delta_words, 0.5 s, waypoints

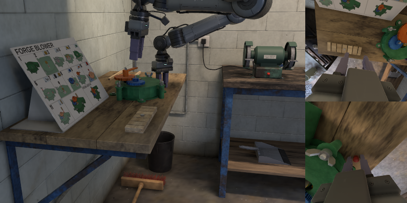R 46 346 1428, 0 100 0, 84 0 54, 26. L -60 147 1061, -12 99 3, 23 0 97, 44. Base. Camera 1217, 0 29 96, 100 0 0

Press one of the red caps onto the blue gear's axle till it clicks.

R down 4 tipaway 0 close 26 L right 0 cw 1 B500500500
